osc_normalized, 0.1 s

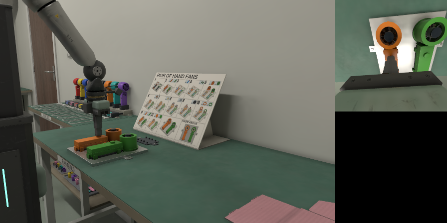R 43 -335 61, 0 0 -100, -100 0 0, 0. Base. Camera -834 82 304, 75 -64 -18, -65 -76 -1

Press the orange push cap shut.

[-0.002, 0.002, 0.044, 0.000, 0.000, 0.000, 1.00, 0.000, 0.000, 0.000]
